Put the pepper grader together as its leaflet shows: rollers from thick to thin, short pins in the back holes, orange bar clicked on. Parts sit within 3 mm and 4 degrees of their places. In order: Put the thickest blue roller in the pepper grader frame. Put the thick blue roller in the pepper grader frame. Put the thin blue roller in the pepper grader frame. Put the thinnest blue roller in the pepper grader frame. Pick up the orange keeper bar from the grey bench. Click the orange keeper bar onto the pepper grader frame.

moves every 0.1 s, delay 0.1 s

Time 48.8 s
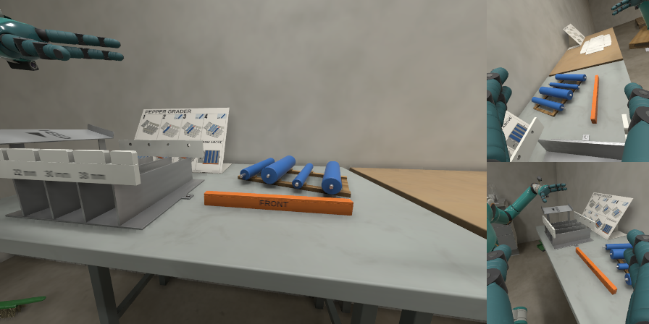C511 R567465269415507552552496585126t500425646i512574647m488574647e614531212 L433466327599507516511541410126t500575645i512426647m488426647e370505259 E516511

hold
B501498501
B503492502
B507485503
B510478505
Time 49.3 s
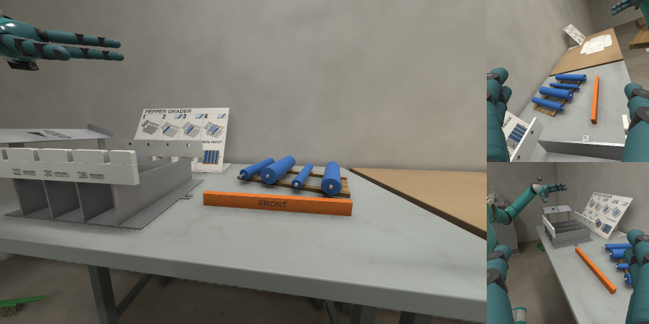C511 R567465269415507552552496585126t500425646i512574647m488574647e613531212 L433466327599507516511541410126t500575645i512426647m488426647e370505259 E516511

B512472507
B514468508
B515467508
B515468508
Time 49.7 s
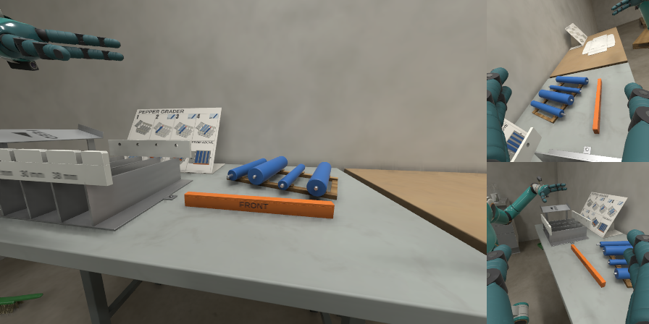C511 R567465269415507552552496585126t500425646i512574647m488574647e612531211 L433466327599507516511541410126t500575645i512426647m488426647e368505259 E516511

B514470507
B512474506
B509479505
B506486504
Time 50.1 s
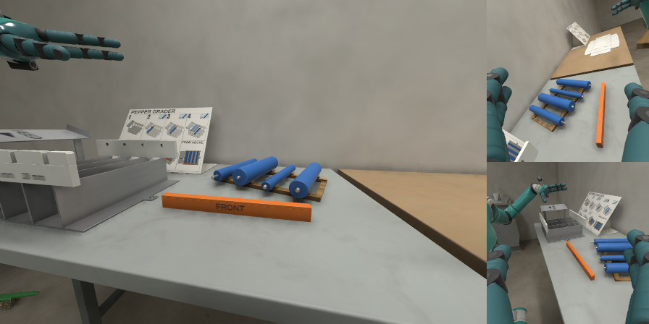C511 R567465269415507552552497585126t500425646i512574647m488574647e614531212 L433466327598507516511541410126t500575645i512426647m488426647e370505259 E516511

B503493502
hold
hold
hold
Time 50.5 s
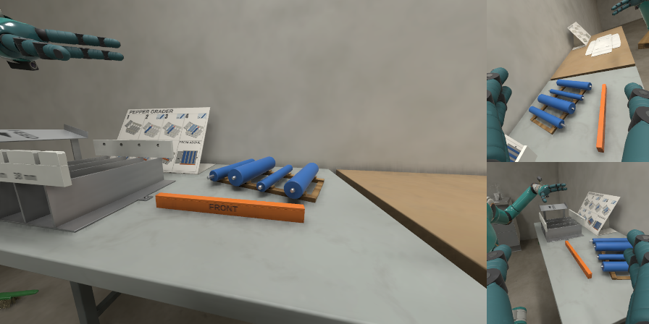C511 R567465269415507552552496585126t500425646i512574647m488574647e614531212 L433466327599507516511541410126t500575645i512426647m488426647e370505259 E516511

hold
hold
E505502
E525509
E551518
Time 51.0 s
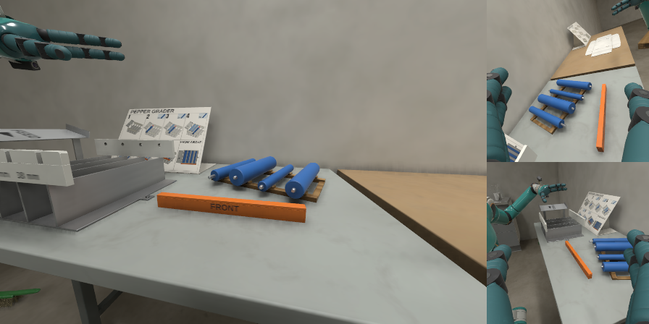C511 R567465269415507552552496585126t500425646i512574647m488574647e614531211 L434466328599507515511541410126t500575645i512426647m488426647e370505259 E516511

E569524
E566523
hold
hold
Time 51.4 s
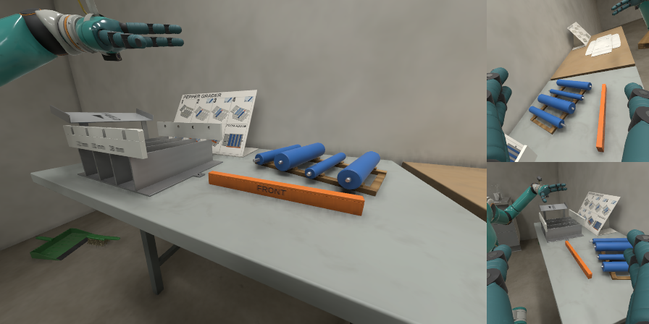C516 R576463252430507571571496571126t500425646i512574647m488574647e607529185 L459464340599507492489541410126t500575645i512426647m488426647e381503289 E530516

hold
hold
hold
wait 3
L502501500
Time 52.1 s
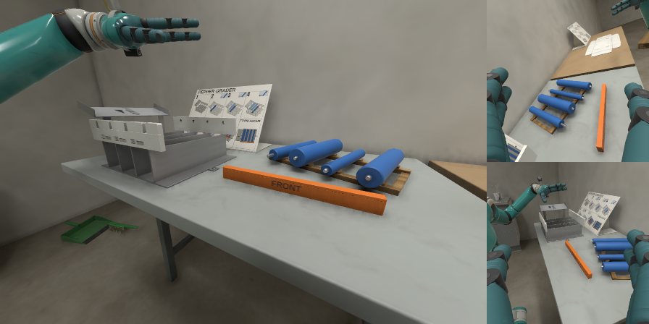C517 R577463246435507576576496565126t500425646i512574647m488574647e604528177 L468463343598507484483541411126t500575645i512426647m488426647e386503298 E534517

L506503500498501502500
L512505500496502503500e505500507
L517507499495502505500e509501511
L522509498494503507500e511500514
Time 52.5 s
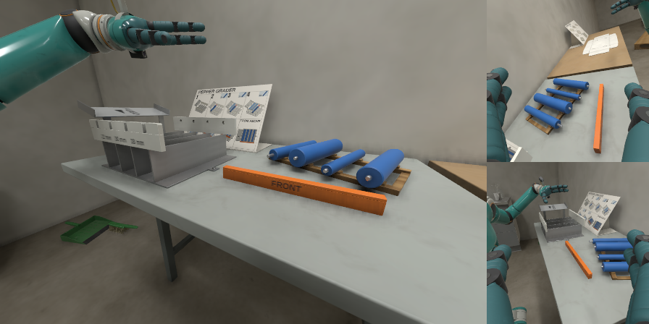C517 R577463246435507576576496565126t500425646i512574647m488574647e604528177 L471464343598509483481538410126t500575645i512426647m488426647e387502299 E534517

L527510498493503509500e512497517
L532512497492503510500e514496519
L534514496491503512500e515495520
L536515494491503514500e518492523
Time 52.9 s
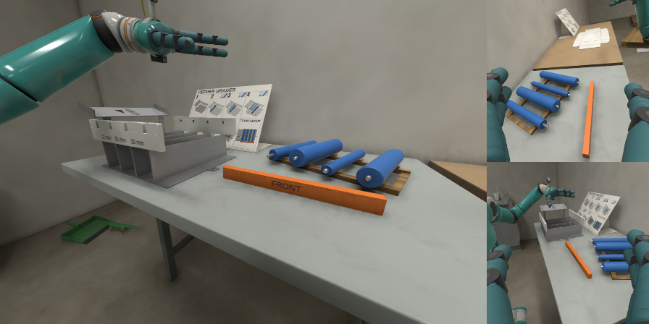C517 R577463246435507576576497565126t500425646i512574647m488574647e604528177 L482469342595519477472526407126t500575645i512426647m488426647e393502306 E534517

L538515493492502515500e519491523
L538516492493500517500e520489523
L537517492493498518500e521486523
L535517492494496519500e522483523
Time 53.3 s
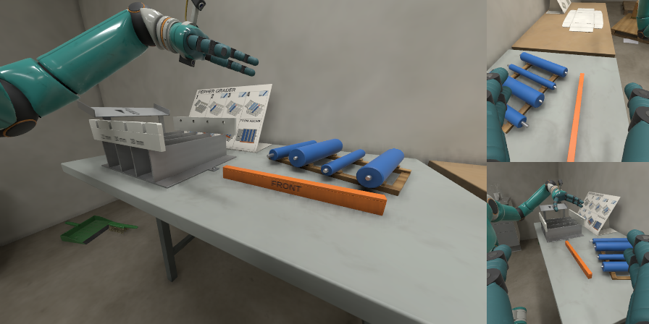C517 R577463246435507576576496565126t500425646i512574647m488574647e604528177 L500477339587539470466505406126t500575645i512426647m488426647e401498316 E534517

L533516494496494519500e520481521
L530516495498492519500e520478520
L526515497499490519500e521475519
L522514500500488518500
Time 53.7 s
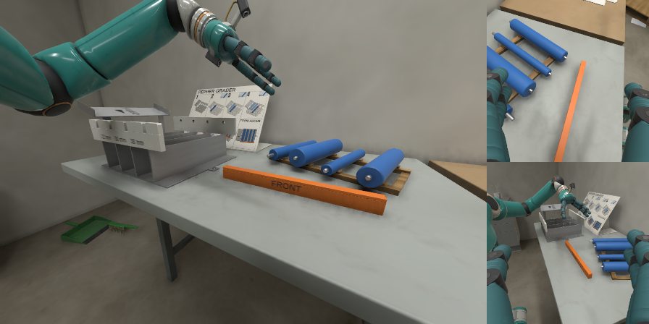C517 R577463246435507576576496565126t500425646i512574647m488574647e604528177 L512484336577558474473492404126t500575645i512426647m488426647e410490326 E534517

L518513503502486517500
L514511506503485515500e513472511
L510508509504483513500e512470509
L507506511505482511500e510472507
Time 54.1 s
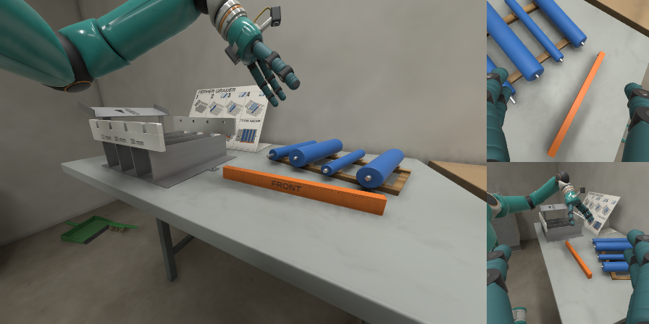C517 R577463246435507576576496565126t500425646i512574647m488574647e604528177 L520491338562578491498490401126t500575645i512426647m488426647e417479332 E534517

L504504512506483509500e509474505
L501501514506483507500e506475503
L499499515506483506500e505476502
L498498514506484504500e505479501
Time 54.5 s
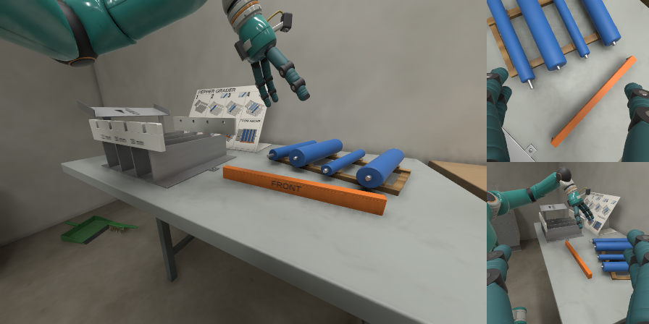C517 R577463246435507576576497565126t500425646i512574647m488574647e604528177 L522492345551585512525499403126t500575645i512426647m488426647e421467334 E534517

L497497514506485502500e503482500
L496497513506487501500e501484499
L496496511505489501500e501487500
L497495510504491500500e501488498
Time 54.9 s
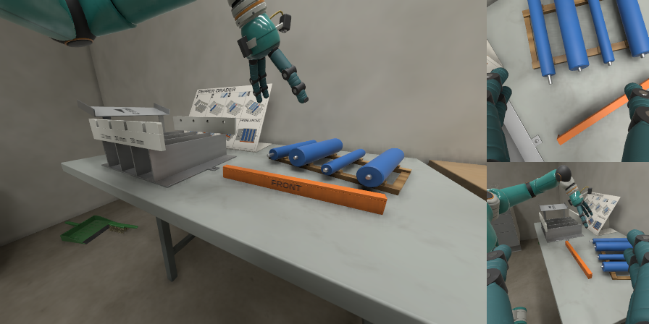C517 R577462246435507576576497565126t500425646i512574647m488574647e604528178 L520491350544585528543508410126t500575645i512426647m488426647e422459334 E534518

L497498508503493500500e501492499
L498498506503495500500e499494499
L499498503502497500500e499494499
Le500499500
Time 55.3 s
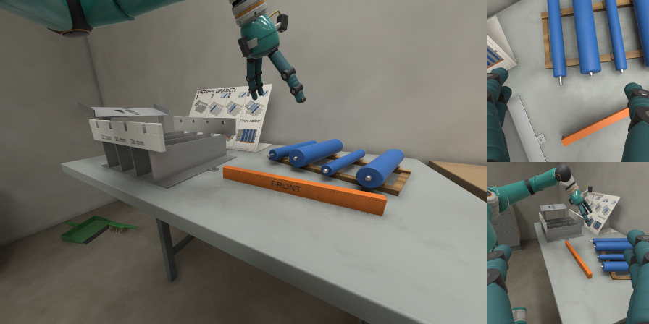C517 R577463246435507576576497565126t500425646i512574647m488574647e604528177 L519490354540584538553513416126t500575645i512426647m488426647e422456334 E534517

hold
hold
hold
L506503501500499501500t500497500i500503500m500503500
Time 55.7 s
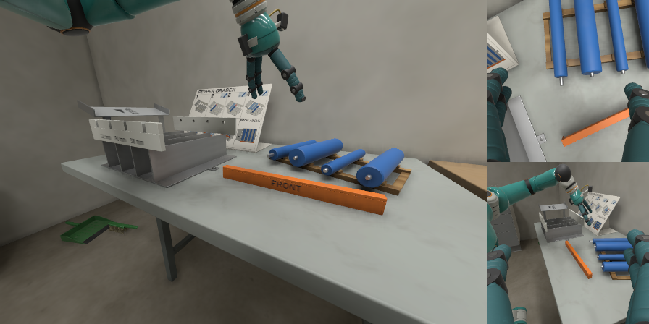C517 R577462246435507576576497565126t500425646i512574647m488574647e604528177 L519489354540584538553513416126t500575645i512426647m488426647e422455334 E534517

L513506502500498503500t500489500i500511500m500511500
L522510504501497506500t500488500i500512500m500512500
L529513505501495509500t500489500i500511500m500511500
L533516506501495510500t500492500i500511500m500511500
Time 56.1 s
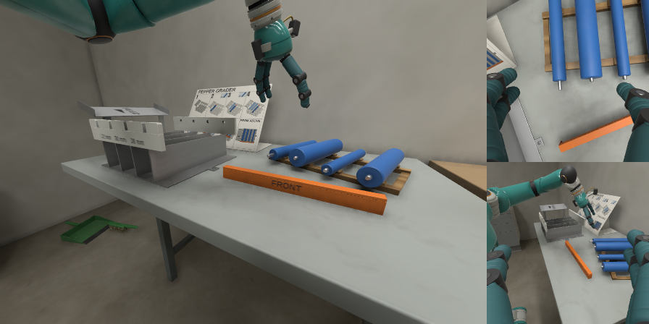C517 R577462246435507576576496565126t500425646i512574647m488574647e604528178 L526493355533586540555517418110t500564646i512437647m488437647e431457337 E534517

L535516506502495509500t500494500i500511500m500511500
L534515506502495509500t500495500i500511500m500511500e554502502
L534515506502495510500t500495500i500511500m500511500
L534515506502495510500t500493500i500511500m500511500
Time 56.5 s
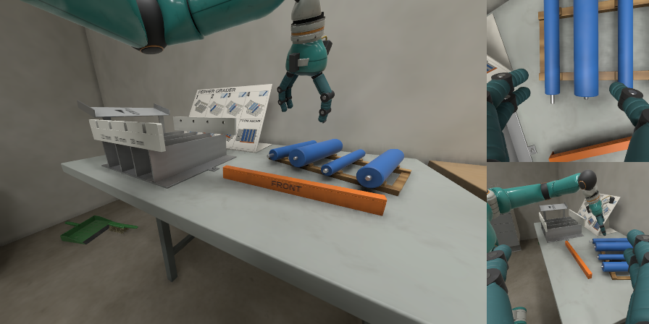C517 R577463246435507576576496565126t500425646i512574647m488574647e604528177 L540500358517589543558526423090t500557646i512450647m488450647e454461340 E534517

L534517506502495509500t500492500i500504500m500504500
L534515506502495509500t500491500i500504500m500504500
L531515506502495509500t500491500
L525511505502496506500t500499500i500504500m500504500
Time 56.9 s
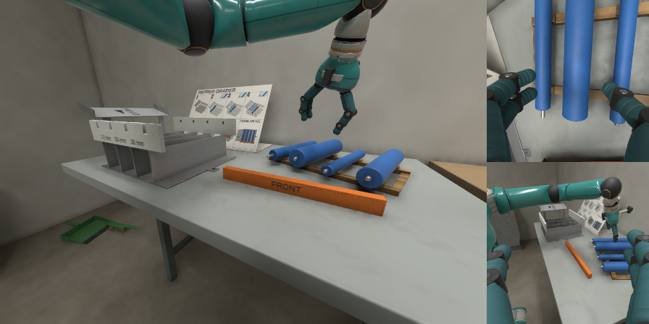C517 R577463246435507576576496565126t500425646i512574647m488574647e604528177 L552506361503589545559535427075t500549646i512456647m488456647e476462336 E534517

L517507503501497504500t500486498i500515498m500515498
L508503501t500498500i500501500m500501500
Lt500496500i500501500m500501500
Lt500504500i500493500m500493500
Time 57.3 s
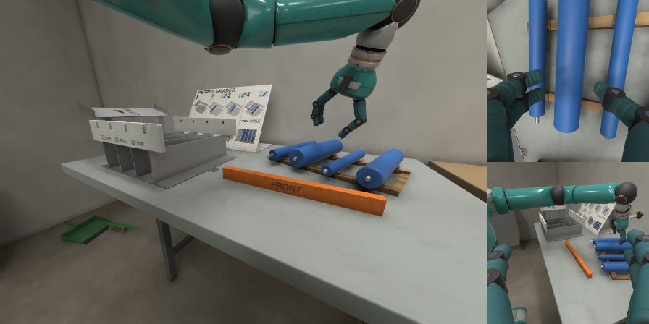C517 R577463246435507576576496565126t500425646i512574647m488574647e603528177 L560510362494588546560540431058t500539646i512464646m488464646e489463331 E534517

Lt500502500i500496500m500496500
L500501501
L500505502
L500511504500501500500
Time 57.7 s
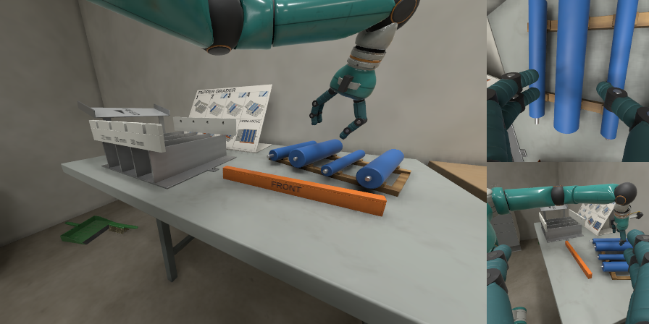C517 R577463246435507576576496565126t500425646i512574647m488574647e603529177 L560510362494588546560540431065t500542646i512460646m488460646e489463332 E534517

L500520508
L500525511
L500524511e500509500
L499521510501501500500
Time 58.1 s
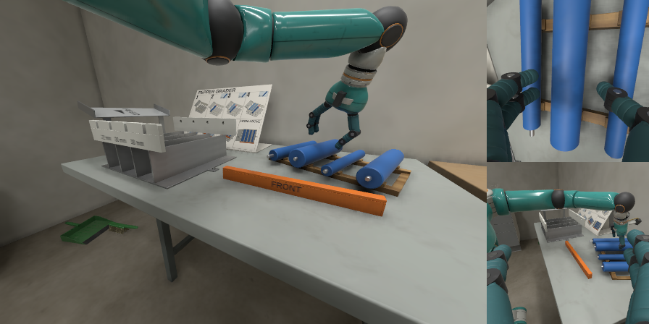C517 R577463246435507576576496565126t500425646i512574647m488574647e604529177 L560517365495588546559540430066t500542646i512459647m488459647e488467332 E534517

L499518510
L499518510500500500500
L499516508
L499512507
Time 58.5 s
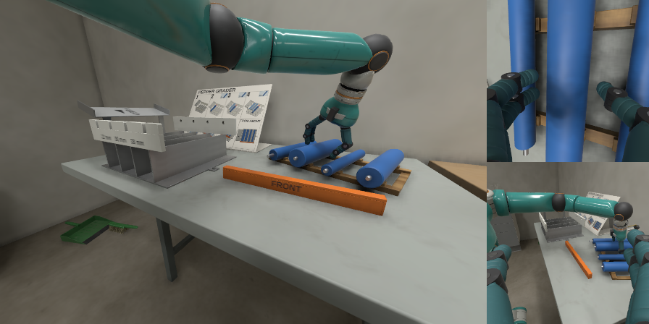C517 R577463246435507576576496565126t500425646i512574647m488574647e604528177 L560527370495588547559541430066t500542646i512459647m488459647e489471332 E534517

hold
L500502501
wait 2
Lt500495500i500505500m500505500
hold
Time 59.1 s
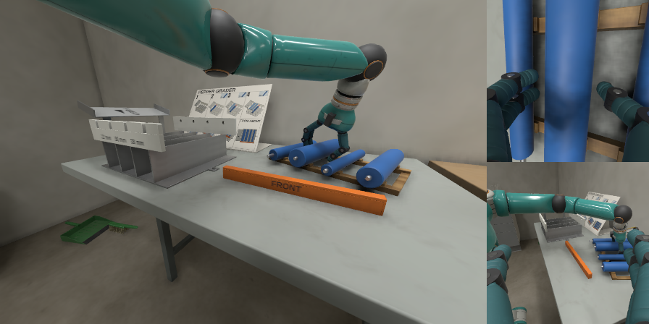C517 R577463246435507576576496565126t500425646i512574647m488574647e604528177 L559529371495588547559541430066t500542646i512459647m488459647e489472331 E534517

Lt500495500i500505500m500505500
Lt500495500i500505500m500505500
Lt500495500i500505500m500505500
Lt500495500i500505500m500505500
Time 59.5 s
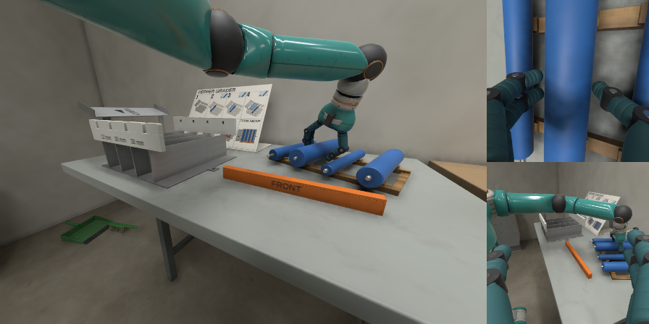C517 R577463246435507576576496565126t500425646i512574647m488574647e604528177 L559529371495588547559541430053t500536646i512465647m488465647e489472331 E534517

Lt500495500i500505500m500505500
Lt500500499i500501500m500501500
Lt500485496i500511498m500511498
Lt500470489i500523494m500522494
Lt500459482i500532489m500531489
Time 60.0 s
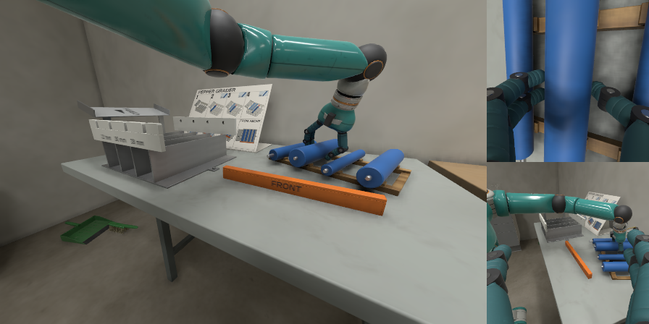C517 R577463246435507576576496565126t500425646i512574647m488574647e604528177 L559529371495588547559541430047t500532645i512468647m488469647e489472331 E534517

Lt500461482m500531489
L500495498t500461482i500533488m500532488
L500488497
L501476494
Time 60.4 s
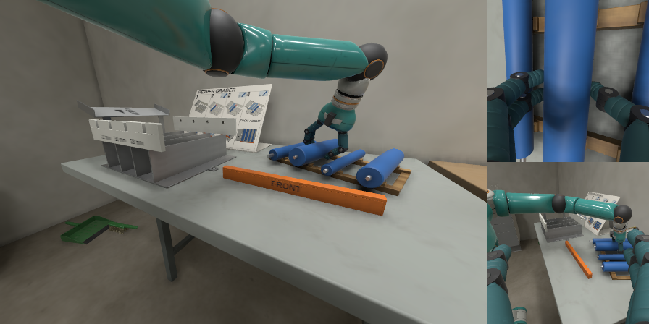C517 R577463246435507576576497565126t500425646i512574647m488574647e604528177 L559528371495588547558541430045t500531645i512469647m488469646e489472331 E534517

L501463491
L494456489499504500500e489476506
L482458488496510500500e472476512
L468466489493518500500e454482517
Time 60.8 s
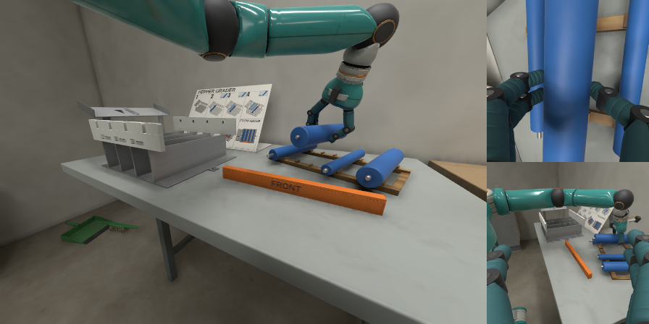C517 R577463246435507576576497565126t500425646i512574647m488574647e604528177 L558513367497589546555540427045t500531645i512469647m488469646e486466333 E534517

L457475490491524500500e440489518
L450483491490528501500e433493514
L448484492489529501500e435494508
L449483493489529500500e438493502
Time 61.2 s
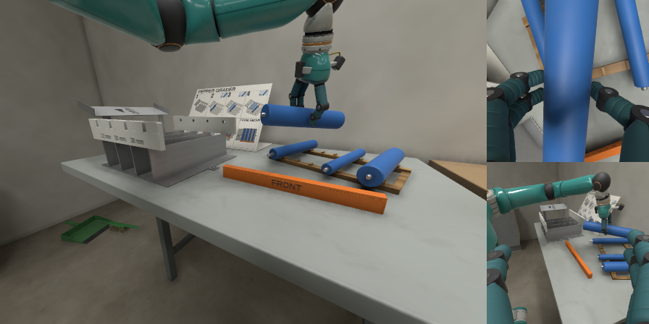C517 R577462246435507576576496565126t500425646i512574647m488574647e604528177 L540502362511594533525530408045t500531645i512469647m488469646e463460339 E534518

L449486492489529501500e442495497
L450484494489529501500e447492493
L449486496489529502500e454491491
L449488498489530503500
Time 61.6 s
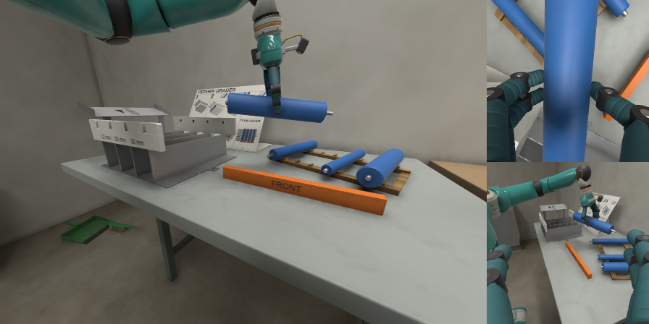C517 R577463246435507576576496565126t500425646i512574647m488574647e604528178 L518496359520597512484515402045t500530645i512469647m488469646e438457338 E534517

L449488501490530504500
L448490505491529505500
L448492507492529506500
L448493510493529507500
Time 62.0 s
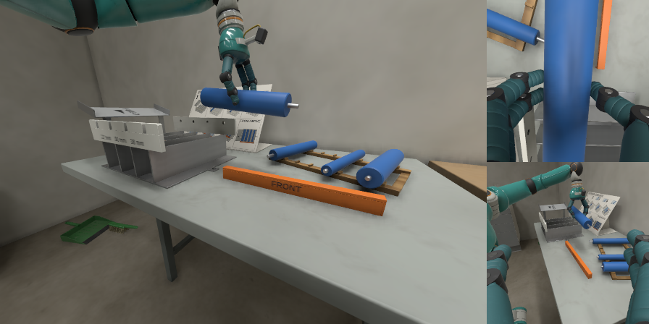C517 R577463246435507576576497565126t500425646i512574647m488574647e604528177 L496492360514599491444500417045t500530645i512469647m488469646e424455334 E534517

L449494513494529508500
L450496515495529509500e496493497
L451498517496528510500e498488497
L451498519497527510500e497483495
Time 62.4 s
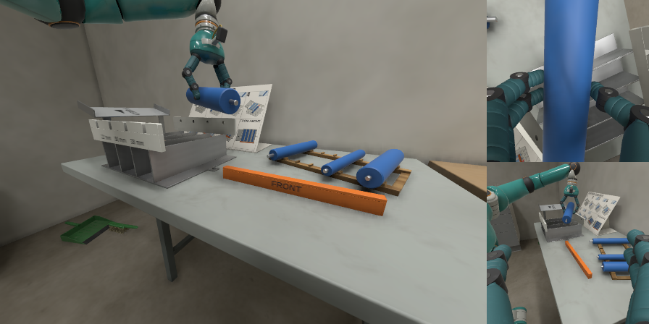C517 R577463246435507576576497565126t500425646i512574647m488574647e604528177 L474490365496598480415486449045t500530645i512469647m488469646e420453332 E534517

L451499519497527511500e496480493
L450499519497528511500e496480493
L450499519497529511500e495484493
L449499520497529511500e492492493
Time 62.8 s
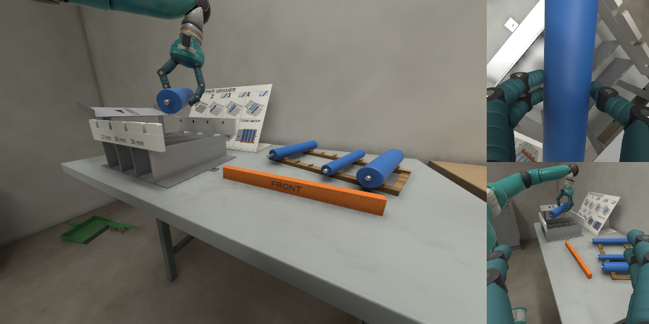C517 R577463246435507576576496565126t500425646i512574647m488574647e604528177 L453490373474595481405471487045t500530645i512469647m488469646e418445330 E534517

L449499520497529511500e489497493
L450501519498528510500e485500492
L453504518498527510500e483501490
L460508515498522509500
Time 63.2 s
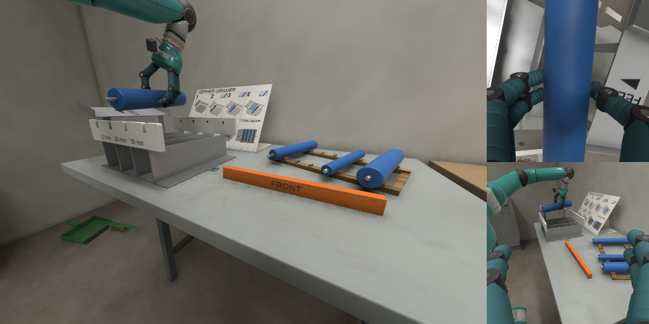C517 R577463246435507576576496565126t500425646i512574647m488574647e604528177 L434490381457590490411460523045t500530645i512469647m488469646e414443327 E534517

L476512510499514506500
L490513505500507503500
hold
L500501500
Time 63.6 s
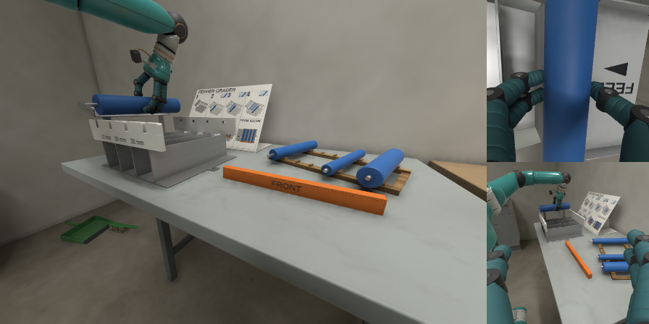C517 R577463246435507576576496565126t500425646i512574647m488574647e604528177 L422494385448585499423453543045t500530645i512469647m488469646e409444324 E534517

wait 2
L501500500
L501502501
L501504502t500462484m500533488
L500504502499499500500
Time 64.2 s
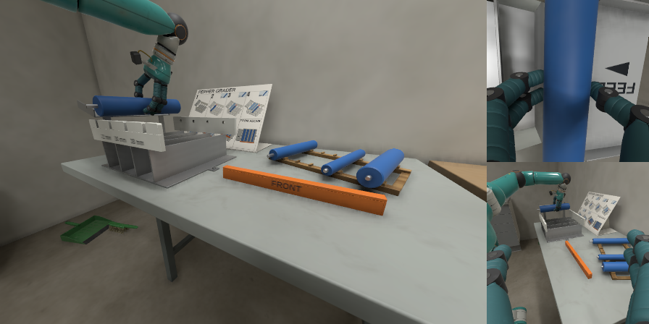C517 R577463246435507576576496565126t500425646i512574647m488574647e604528177 L422495386447585500423453543045t500530645i512469647m488469646e409445324 E534517

L500504501
L500504501
L500504501
L500504501
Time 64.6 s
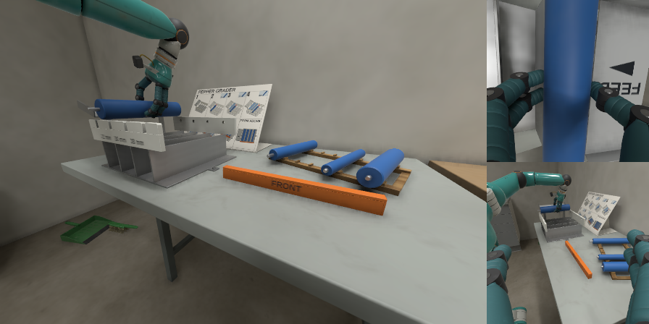C517 R577463246435507576576496565126t500425646i512574647m488574647e604528177 L422498386448585498423453543045t500530645i512469647m488469646e410445325 E534517

L500504501
L500505500
L501505500
L500504500
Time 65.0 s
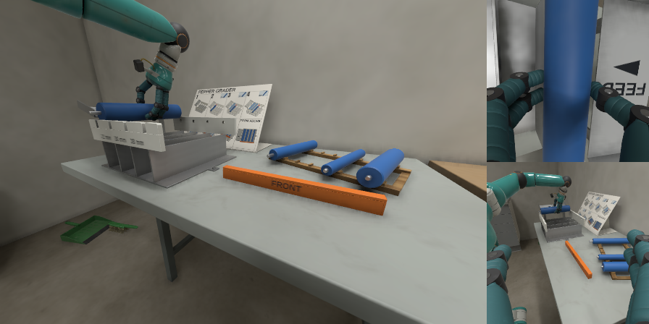C517 R577463246435507576576496565126t500425646i512574647m488574647e604528177 L422499387448585498423453543045t500530645i512469647m488469646e410446325 E534517

L500504500
L500504499
L501505500
L500505500
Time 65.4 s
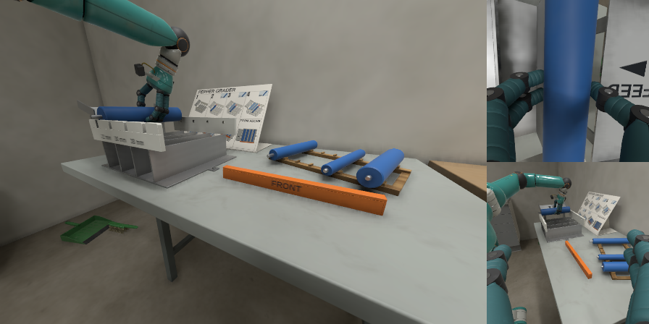C517 R577463246435507576576496565126t500425646i512574647m488574647e604528177 L422502386447585498423453543045t500530645i512469647m488469646e410446326 E534517

L500504500
L500504500
L501504500
L501504500
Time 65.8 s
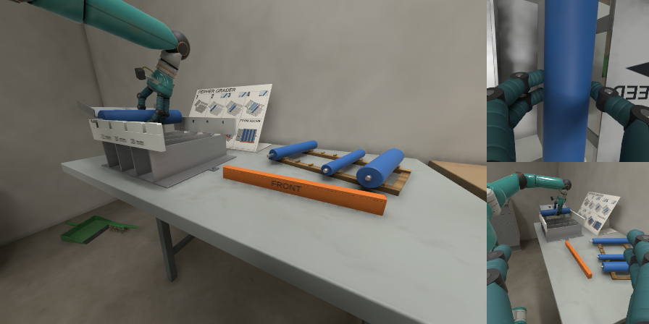C517 R577463246435507576576496565126t500425646i512574647m488574647e604528177 L422504387448585498423453543045t500530645i512469647m488469646e410447326 E534517

L501505500
L500505500
L500504500
L502502502
